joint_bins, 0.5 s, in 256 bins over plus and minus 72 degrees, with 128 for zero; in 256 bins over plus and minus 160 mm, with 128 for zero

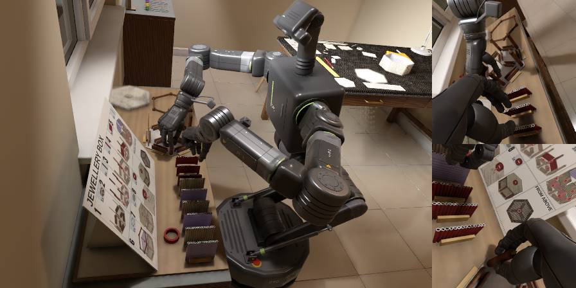R joints 92 29 -84 110 60 -63 41, 489 25 64, 1 3 -100, 70 71 3, 8, tips 15 35 125, 24 58 126, 6 59 125, -10 41 60, -22 40 55. L joints 112 65 -93 120 112 -59 -24, 419 174 137, 0 0 -100, -26 97 0, 20, tips 15 -29 124, 23 -64 125, 6 -64 125, -10 -40 66, -22 -40 60. Torso joints 170. Base. Camera 585 923 775, -22 -76 -61, -98 17 14

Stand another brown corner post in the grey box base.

128 128 128 128 128 128 128 81 128 119 128 128 137 128 128 137 128 128 128 129 128 128 129 128 128 128 128 128 128 128 52 128 128 128 128 128 128 128 128 128 128 128 128 128 128 128 128 128 128 128
